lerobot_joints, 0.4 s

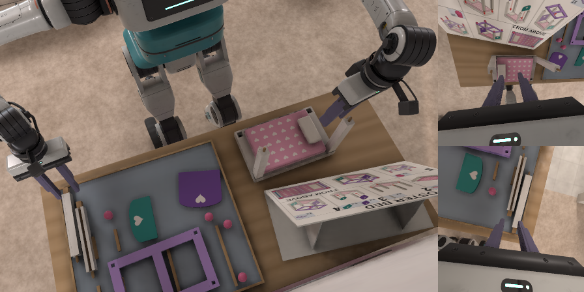R joints 109 92 -105 114 -96 80 22, 415 -464 72, 27 -2 -96, 1 -100 2, 36. L joints 114 19 -104 40 -59 106 -150, 575 196 245, -11 -16 -98, 12 -98 15, 39. Torso joints 297. Base. Camera 823 -191 963, -37 15 -92, 41 91 -1
{"right_j1.pos": 109.4, "right_j2.pos": 92.0, "right_j3.pos": -105.2, "right_j4.pos": 113.7, "right_j5.pos": -95.9, "right_j6.pos": 79.8, "right_j7.pos": 21.5, "right_grip.pos": 28, "left_j1.pos": 114.4, "left_j2.pos": 19.1, "left_j3.pos": -104.0, "left_j4.pos": 40.4, "left_j5.pos": -59.3, "left_j6.pos": 105.9, "left_j7.pos": -149.7, "left_grip.pos": 30, "t1.pos": 296.9, "forward.pos": 0.0, "left.pos": 0.0, "turn_left.pos": 0.0}

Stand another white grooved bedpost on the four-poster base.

{"right_j1.pos": 108.6, "right_j2.pos": 93.1, "right_j3.pos": -105.1, "right_j4.pos": 111.5, "right_j5.pos": -95.7, "right_j6.pos": 79.8, "right_j7.pos": 24.7, "right_grip.pos": 28, "left_j1.pos": 114.4, "left_j2.pos": 19.1, "left_j3.pos": -104.0, "left_j4.pos": 40.4, "left_j5.pos": -59.3, "left_j6.pos": 105.9, "left_j7.pos": -149.7, "left_grip.pos": 30, "t1.pos": 296.9, "forward.pos": -0.1, "left.pos": -0.1, "turn_left.pos": 0.0}
